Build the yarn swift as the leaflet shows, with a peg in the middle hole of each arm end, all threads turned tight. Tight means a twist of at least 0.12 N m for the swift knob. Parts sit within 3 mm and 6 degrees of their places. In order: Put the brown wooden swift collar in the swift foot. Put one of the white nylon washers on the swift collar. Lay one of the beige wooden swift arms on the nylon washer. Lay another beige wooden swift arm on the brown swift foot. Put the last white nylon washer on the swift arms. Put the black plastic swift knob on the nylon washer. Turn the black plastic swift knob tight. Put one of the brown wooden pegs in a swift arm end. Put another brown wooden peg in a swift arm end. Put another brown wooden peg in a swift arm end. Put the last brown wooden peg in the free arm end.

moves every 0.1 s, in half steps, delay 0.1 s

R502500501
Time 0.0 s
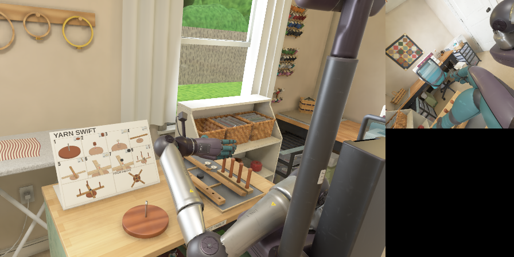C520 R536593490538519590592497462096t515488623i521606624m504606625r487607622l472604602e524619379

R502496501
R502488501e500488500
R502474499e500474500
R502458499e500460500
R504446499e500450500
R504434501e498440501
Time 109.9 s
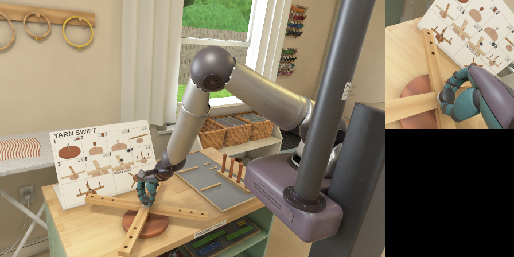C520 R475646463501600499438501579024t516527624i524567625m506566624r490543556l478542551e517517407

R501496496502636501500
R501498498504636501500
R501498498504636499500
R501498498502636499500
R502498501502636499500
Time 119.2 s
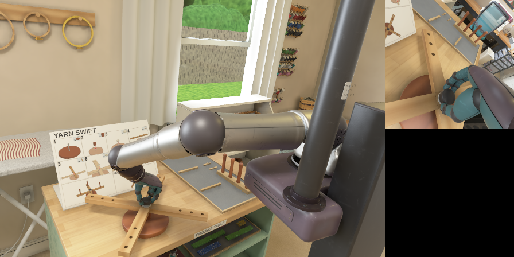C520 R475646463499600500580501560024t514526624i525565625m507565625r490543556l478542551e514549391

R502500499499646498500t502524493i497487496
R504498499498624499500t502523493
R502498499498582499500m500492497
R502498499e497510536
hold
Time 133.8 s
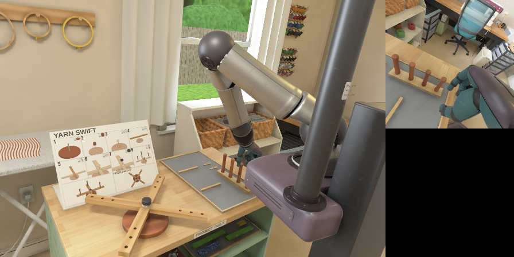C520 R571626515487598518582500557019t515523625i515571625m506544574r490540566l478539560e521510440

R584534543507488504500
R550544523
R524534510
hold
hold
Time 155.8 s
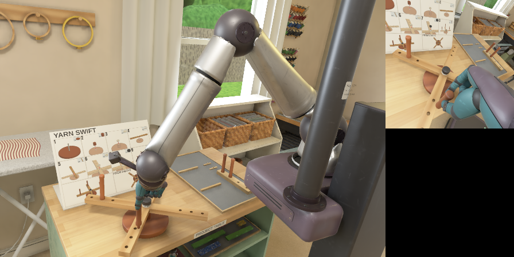C520 R474623426475597505517499599004t515531624i516557625m507545563r490542556l478542551e528498412

hold
hold
hold
hold
R491506494496500501500
R480514489491500502500e490516499
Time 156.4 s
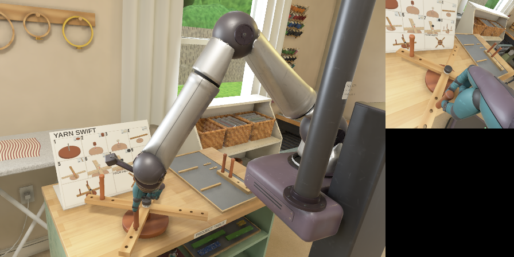C520 R473623425475597505516499599004t515531624i516557625m507545563r490542556l478542551e527499411

R480520489
R487522493
R497520495
R501516496
R501512496
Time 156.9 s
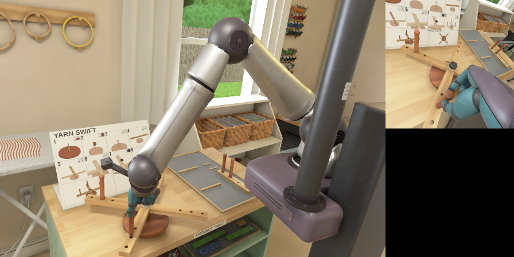C520 R470627423474597501516503599004t515531624i516557625m507545563r490542556l478542551e525502411

R502510494
R503512497
R502512499
R504514501t504516495i503485495r500501500
R503514503
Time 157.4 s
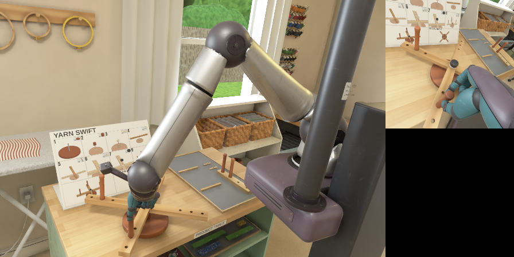C520 R470630422474597501516503599004t515531624i516557625m507545563r490542556l478542551e524504410

hold
R502506501
hold
hold
hold
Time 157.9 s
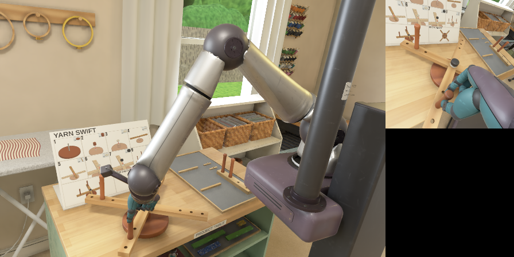C520 R470632422474597501516503599004t516531624i517557626m507545563r490543556l478542551e523505410

hold
R502498501
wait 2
Rt501508498i500492497
Rt499500500i500499500
Rt500498500i500502500
Rt500496500i500504500
Rt501490500i500514499m500500502r500499502l500499501
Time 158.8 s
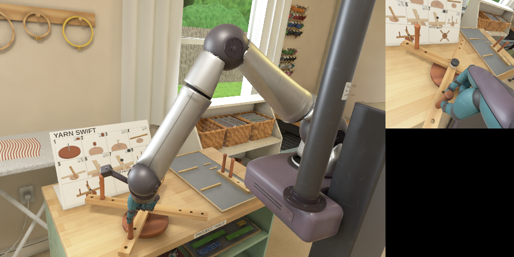C520 R470632422474597501516503599008t516529624i517558626m507545563r490543556l478542551e523505410

Rt500490500i499514499m500497504r500500504l501497503
Rt499496500i498509500m500498507r500499504l500499504
Rt499501500i498502500m500499507r500497504l500499503
R502482501i499499500m499501506r500498504l500499505
R502454501r500498503
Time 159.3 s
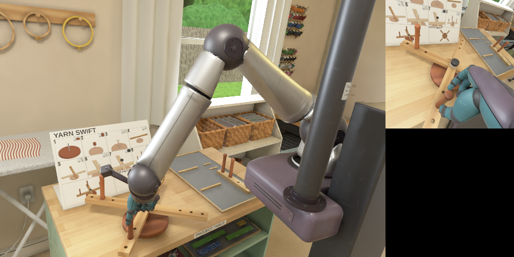C520 R470632422474597501516503599020t515522624i515572625m507542571r490540561l478540555e523505410

R503422503r500500502l501500504
R508396508m500501501r500500502e548430521
R523402529500504500500e554428524
R551434559500508500500r500500502
R573472585500512500500m500500501
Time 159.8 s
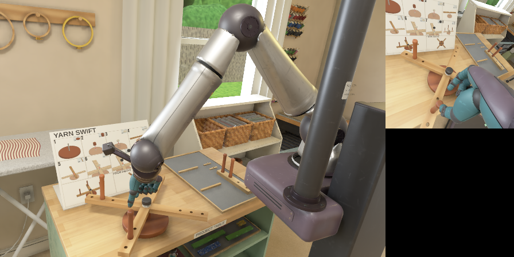C520 R472616425474597501517503599020t515522624i515571625m506544573r490540565l479539560e530495414

R585498603500514500500
R590510608502514499500
R589514610502514499500e518484527
R591516611502516499500e514488524
R592516609500516500500e510490525
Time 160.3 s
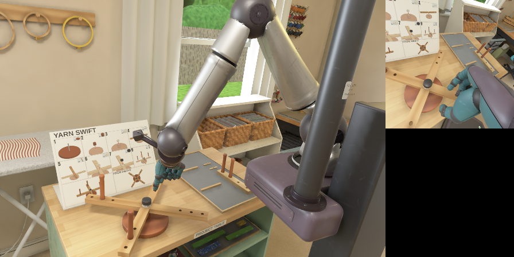C520 R489616446475597504526503597020t515522624i515571625m506543574r490540566l479539560e536487420

R592516609500516500500e505494528
R592516609500514500500e503498530
R592518609502514499500
R592518609502514499500
R592516609502516499500
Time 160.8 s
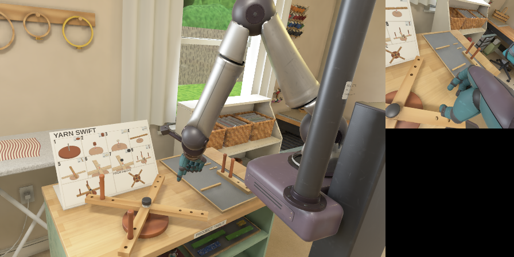C520 R507619468475597507536502593020t515522624i515571625m506543574r490540566l479539560e538486426

R594516609502516501500
R594516609500516500500
R594518609500514500500e483524543
R592516609500514500500e483526551
R592516609502514499500e488528563
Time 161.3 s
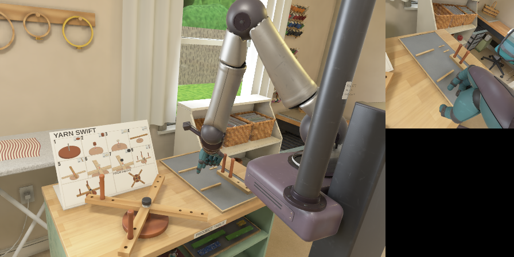C520 R525623491476597510545502589020t515522624i515571625m506543574r490540566l479539560e536489435

R592516607502516499500
R592518609502516499500
R592518609502516501500
R594516609502514501500
R594516609502514501500
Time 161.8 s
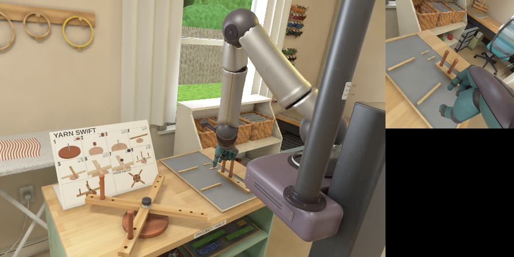C520 R543627513478597513555501584020t515522624i515571625m506543574r490540566l479539560e536494451

R592516607500514500500
R592516607500514500500
R590516606502514499500
R584514598502514499500
R571512585502512501500
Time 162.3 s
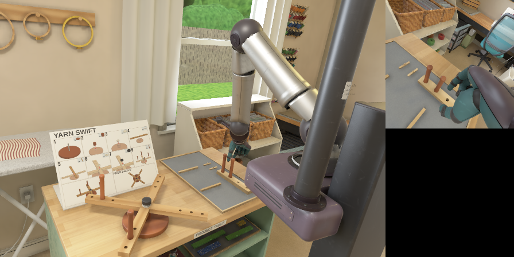C520 R561631536480597516563500578020t515522624i515571625m506543574r490540566l479539560e544499471

R552508561502510501500
R533504533
hold
hold
R502498501500500500500
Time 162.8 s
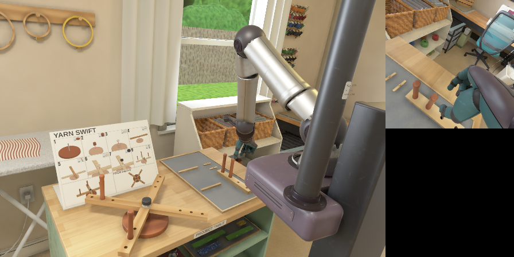C520 R570632546481597517567500575020t515522624i515571625m506543574r490540566l479539560e549503480

hold
hold
R493516502
R484530506
R481540508
R483538508
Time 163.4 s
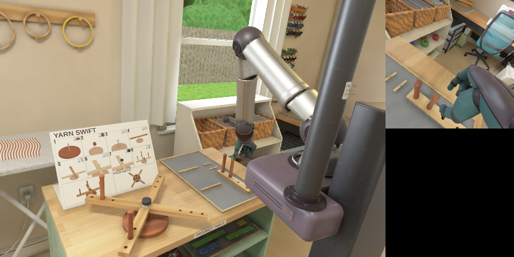C520 R569634546481597517566500575020t515522624i515571625m506543574r490540566l479539560e548505480

R488536507
R490532508
R492532508
R492530508
hold
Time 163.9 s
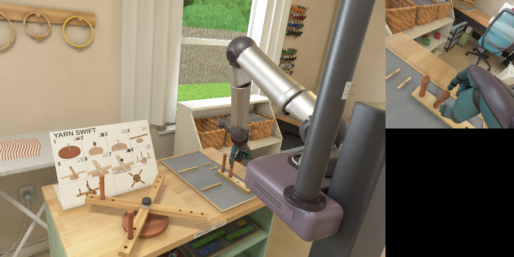C520 R565642548481597517567500575020t515522624i515571625m506543574r490540566l479539560e544513483

R499510502
hold
hold
hold
Rt500505500i500495500
hold
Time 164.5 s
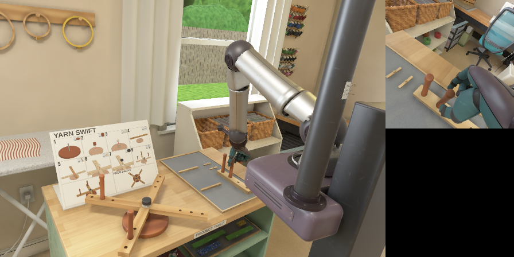C520 R565644549481597517567500575020t515523624i515571625m506543574r490540566l479539560e544515484

Ri500495500
Rt500504500i500495500
Rt500504500i500495500
Rt499504500i500495500
Rt500504500i501494500
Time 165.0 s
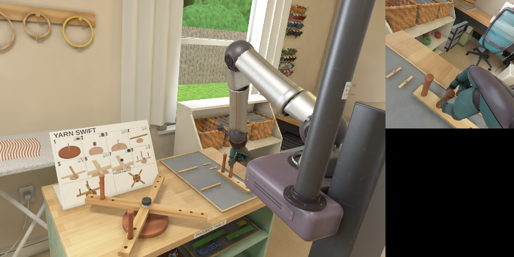C520 R565644549481597517567500575008t515530624i515563626m506543574r490540566l479539560e544515484

Rt500504500i501494500
Rt500502500i500496500
Rt501505498i501494498m500500499r500501499l500500499
Rt501512496i502489495m500500497r500500497l500500497
Rt502516495i503485494
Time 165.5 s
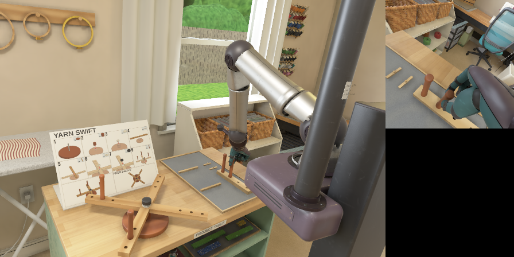C520 R565644549481597517567500575004t515532624i516558625m506544573r490540565l479540559e544515484

R501488498m500500497r500500497l501500497
R502468499m500500497r500500497
R501440498m500500497r500500497l501501498
R501416498m500500497r500500497l500500498
R497394497500498500500
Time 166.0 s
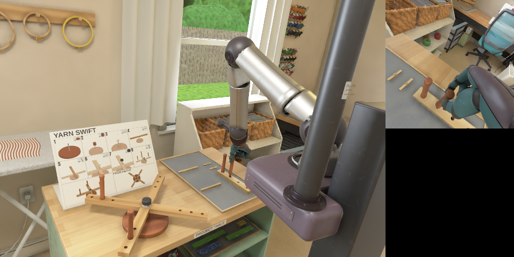C520 R564639549481597517566500575003t515533624i517558625m506544569r490540561l479540555e543512482

R491376494t502515495m500500497r500501497l500500498
R479366486500496500500
R462364478500492500500m500500497l500501498
R441376466500488500500r499501499
R421396455500484500500
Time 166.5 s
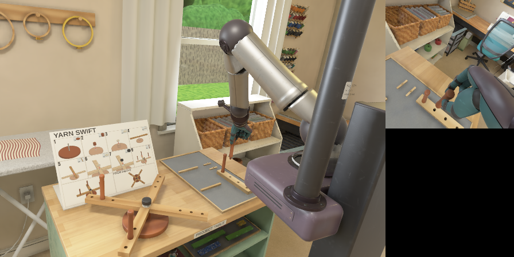C520 R560614547481597517564500577003t515533624i517559625m506544565r491541557l479541552e535501461

R401426445500480500500m500501498r499501499l500501499
R386458437500478500500
R379488433500476500500
R377512433500476500500t503514495r500502499
R377528433500474500500
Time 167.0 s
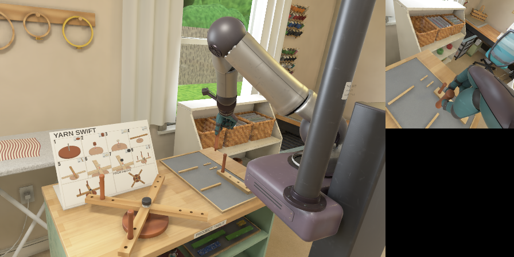C520 R538602535479597514552499585003t515533624i517559625m506545562r490542556l478542551e525501435

R379540433499474502500
R379546431499474502500
R381548432499476502500
R379548433500476500500
R381548434500476500500
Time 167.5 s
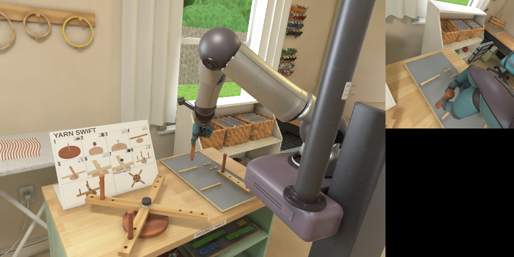C520 R513611522476597510536500593003t516533624i517559625m506545562r490543556l478542551e520507421

R383548434500476500500e476562440
R387548435499476502500e479562445
R401542443499480502500e483556454
R423532455499484502500
R450520470500488500500
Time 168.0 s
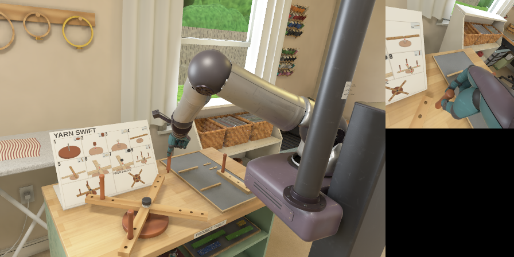C520 R489620509475597506521500598003t516533624i517559625m506545562r490543556l478542551e515519409

R472512482
R486504490
hold
R501498498
hold
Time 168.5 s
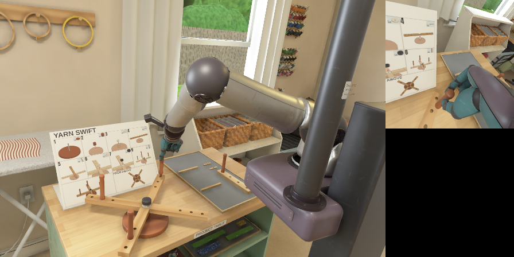C520 R484623506475597505517500599003t516533624i517559625m506545562r490543556l478542551e514523406

hold
R494508492
R486516484
R486524484501500498500
R490522489
R499520496
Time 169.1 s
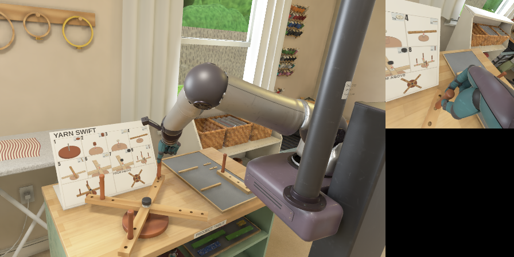C520 R481625504476597505517500599003t516533624i517559625m506545562r490543556l478542551e514526404

R501516496
R502512494
R502510494
R503510495
R502512499
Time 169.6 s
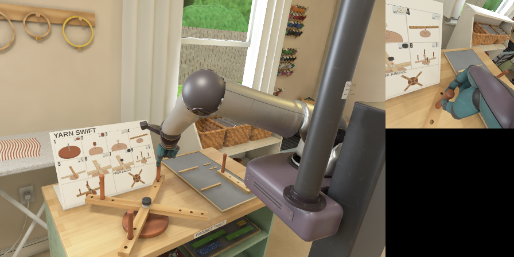C520 R481629503476597505517499598003t516533624i517559625m506545562r490543556l478542551e513530403

R504514501
R503514503
R504510501
hold
hold
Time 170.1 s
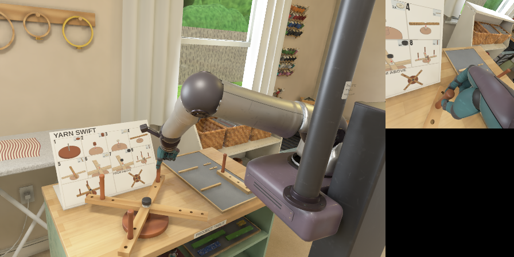C520 R481632504476597505517499599003t516533624i517559625m506545562r490543556l478542551e512531404

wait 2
Rt501507498i500492497
Rt499500500i500499500
Rt500498500i500502500
Rt500496500i500504500
Rt500491500i500511500m500500502r500499502l500499501
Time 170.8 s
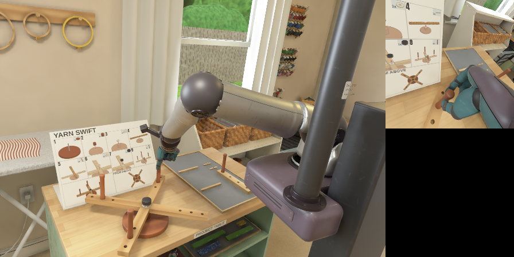C520 R481632504476597505517499598006t516531624i517560626m506545562r490543556l478542551e512531404

Rt500491500i499511500m500499507r500496504l501497503
Rt500495500i499507500m500498508r500499505l500499504
Ri499502500m500499507r500499503l500499503
R502482499i499500500m500500505r500501504l500500502
R502456499l500500503
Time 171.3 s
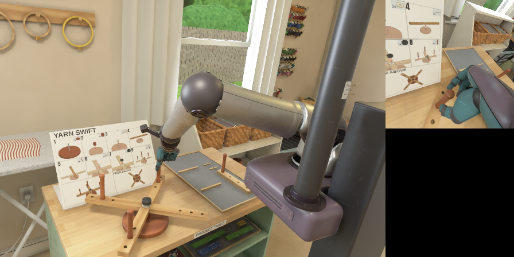C520 R481632504476597505517499598019t516523624i516571626m506543571r490541561l478540555e512531404

R504422501r500501503
R508396502m500500501r500500502l501500502
R529404516500504500500l501500502e521448489
R562438539500510500500r500499501e512456516
R592478559500516500500r500499501
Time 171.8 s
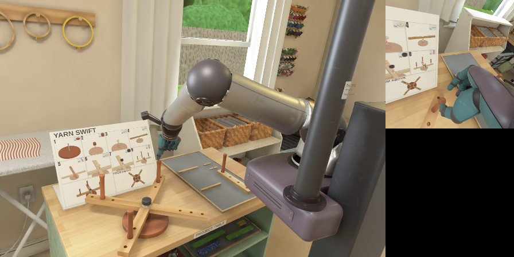C520 R482617505476597505518499598019t516523624i515571626m506543574r490541565l478539558e516523402

R607506571499518502500
R613520573499518502500
R615526573500518500500
R617526574500520500500
R618528572500520500500
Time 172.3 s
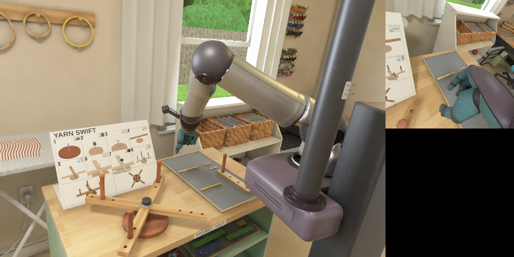C520 R502617518476597507529500596019t516523624i515571626m506543574r490540566l479540559e517514417

R618526572502520501500
R618528572502520501500
R615526573502518501500
R615528573500518500500
R615526573500518500500
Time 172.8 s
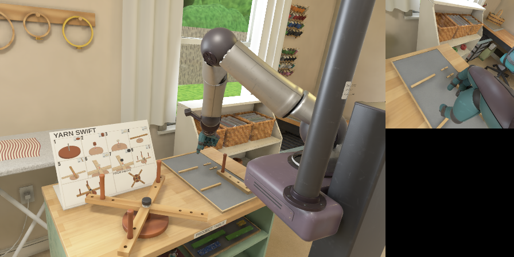C520 R526623533477597511542499591019t516523624i515571626m506543574r490540566l479540559e523507445

R615526573499520502500
R615526573499520502500
R614526571500518500500
R605524565500516500500
R591520557502514501500
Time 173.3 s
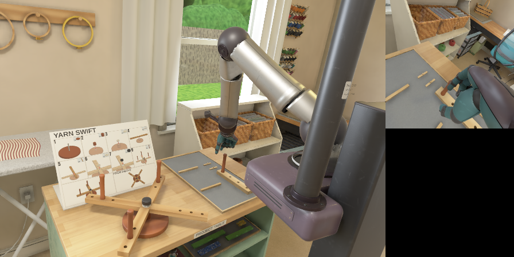C520 R549629549479597514554500584019t516523624i515571626m506543574r490540566l479540559e537506470

R566516540502512501500
R540508523
Rl500499500
hold
R504500499500500500500
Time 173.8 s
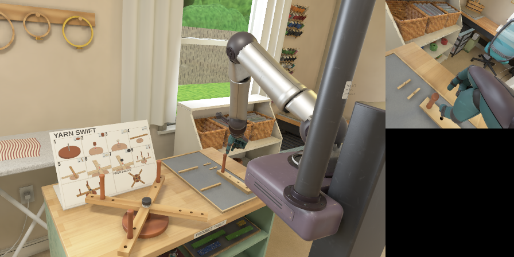C520 R561632557480597516560499580019t516523624i515571626m506543574r490540566l478539559e544509480

hold
hold
R495514503
R488528507
R485538509
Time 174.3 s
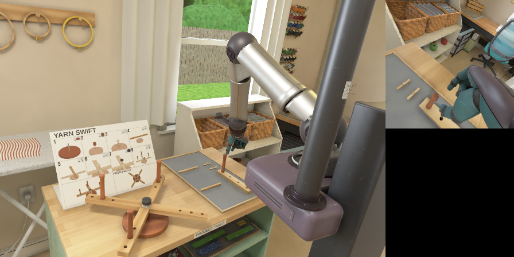C520 R561633557480597516560499580019t516523624i515571626m506543574r490540566l478539559e544509480

R485538509
R488534507
R490532508
R490530508
R492530506
